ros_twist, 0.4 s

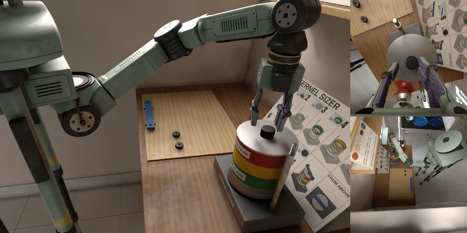R 622 -354 273, 0 1 -100, 77 -64 0, 47. Base. Camera 176 -667 593, 42 73 -54, 87 -49 1

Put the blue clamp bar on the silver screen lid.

twist: {linear: {x: -0.131, y: 0.174, z: 0.058}, angular: {x: 0.00, y: 0.00, z: 0.14}}
gripper: {position: 0.047}
cmd_vel: {linear: {x: 0.000, y: 0.000}, angular: {z: 0.000}}
